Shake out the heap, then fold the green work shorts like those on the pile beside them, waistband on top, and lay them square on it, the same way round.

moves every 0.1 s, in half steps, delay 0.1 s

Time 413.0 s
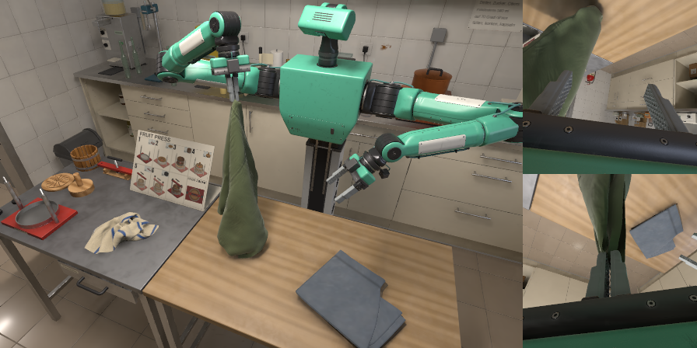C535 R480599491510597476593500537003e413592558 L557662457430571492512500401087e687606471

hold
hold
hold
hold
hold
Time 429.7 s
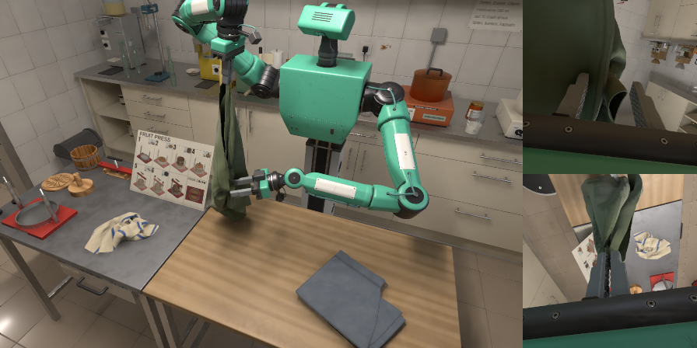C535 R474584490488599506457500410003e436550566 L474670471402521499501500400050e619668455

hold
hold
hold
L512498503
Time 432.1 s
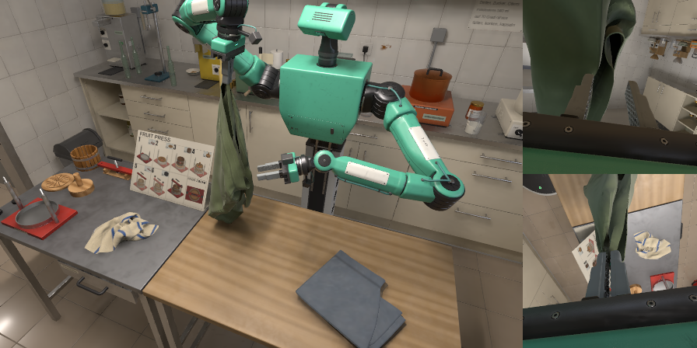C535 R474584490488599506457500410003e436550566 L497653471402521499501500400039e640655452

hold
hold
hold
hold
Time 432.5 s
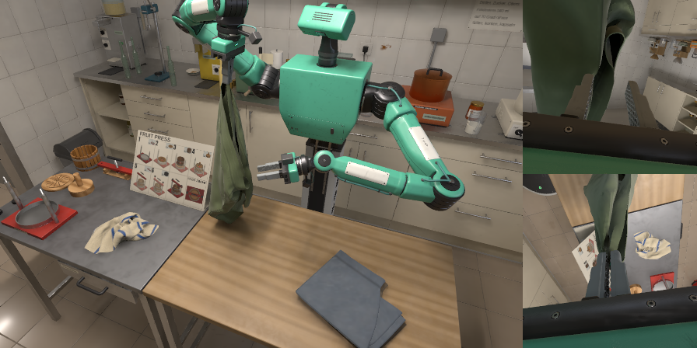C535 R474584490488599506457500410003e436550566 L497653471402521499501500400039e640655452

hold
hold
hold
hold
hold
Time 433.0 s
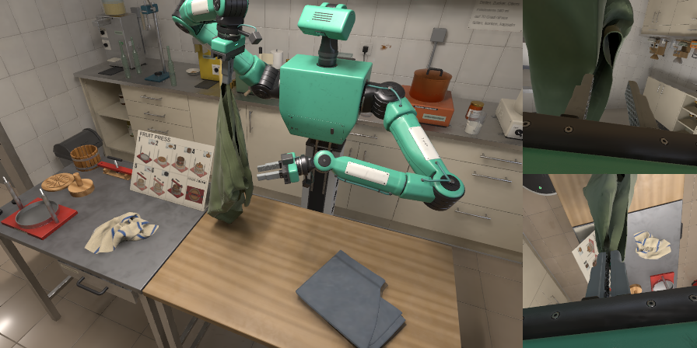C535 R474584490488599506457500410003e436550566 L497653471402521499501500400039e640655452

hold
hold
hold
hold
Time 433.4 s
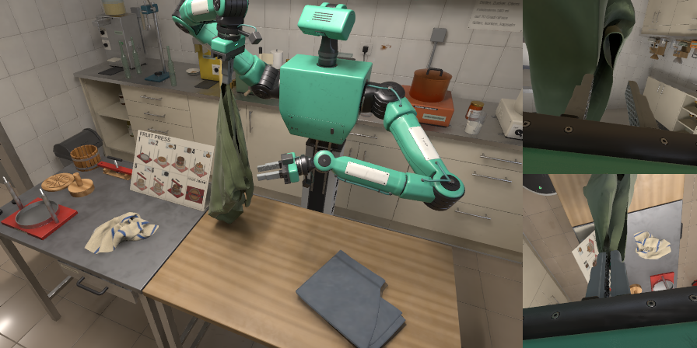C535 R474584490488599506457500410003e436550566 L497653471402521499501500400039e640655452

hold
hold
L496496496500504500500
L489494491500508500500
L481490486500512500500
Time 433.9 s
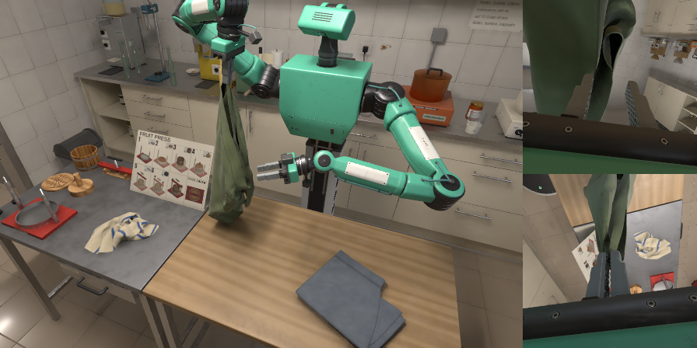C535 R474584490488599506457500410003e436550566 L496653471402521500500500400039e640654451

L472492484500514500500
L471494487500512502500
L471498493500510500500
L470500499500510500500
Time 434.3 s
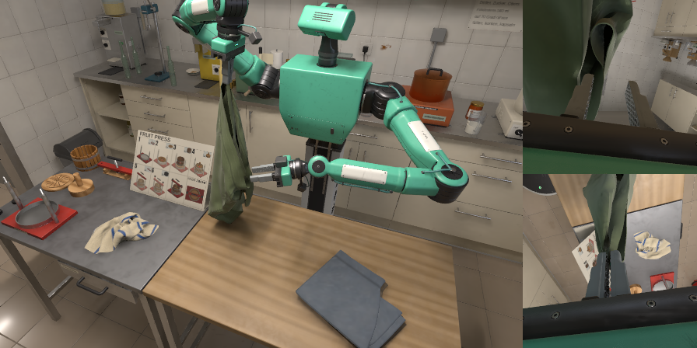C535 R474584490488599506457500410003e436550566 L491652467402520508491500400039e636642447

L466502501500508500500
L464506505500508500500
L465508507500508500500
L471506509
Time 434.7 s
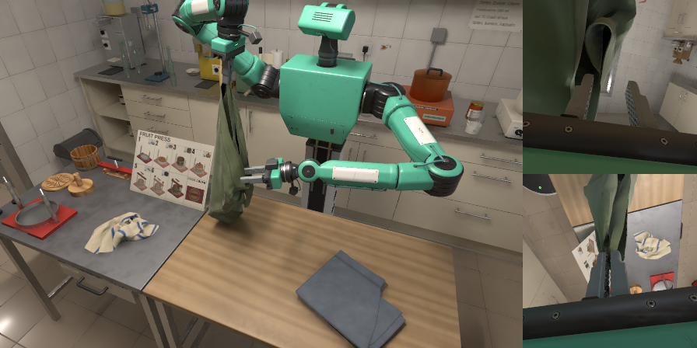C535 R474584490488599506457500410003e436550566 L483653467403520516484500401039e626631444

L481506510500504500500
L493504507
hold
hold
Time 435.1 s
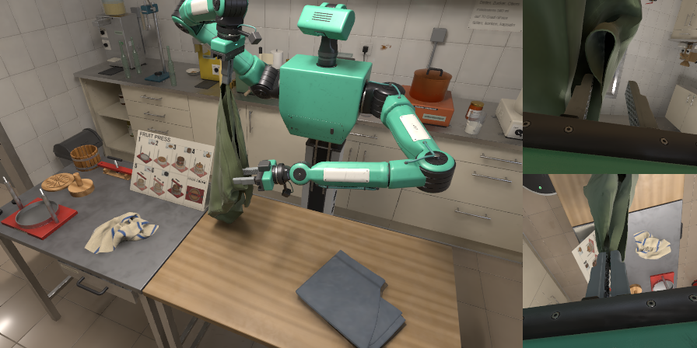C535 R474584490488599506457500410003e436550566 L479655468404521518481500402039e623630443

hold
hold
hold
hold
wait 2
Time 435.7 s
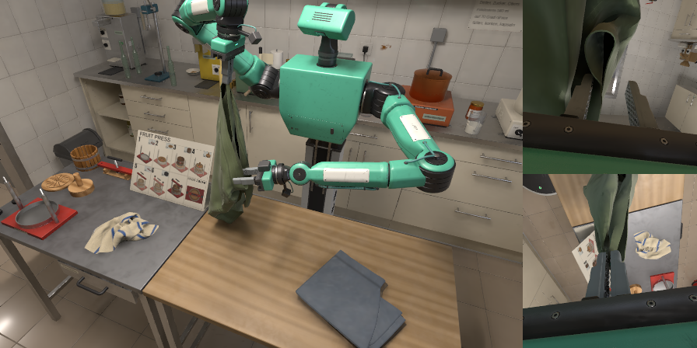C535 R474584490488599506457500410003e436550567 L479655468404521518481500402039e623630443

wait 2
L502504504
L505512506
L507520505
L507524507
L507528507500498500500
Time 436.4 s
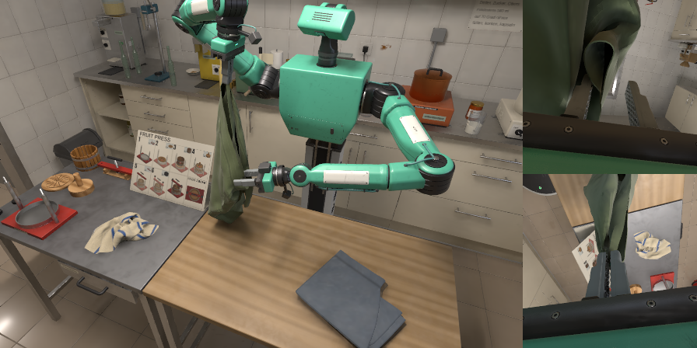C535 R474584490488599506457500410003e436550566 L479658468404521518481500402039e623634444

L509530507
L509530507
L509526507
L507520505
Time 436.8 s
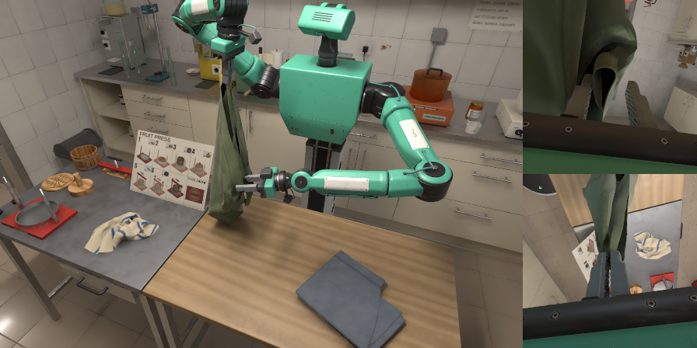C535 R474584490488599506457500410003e436550566 L480664469404521517482500402039e624640445

L504514504
L502506504
L502502504
hold
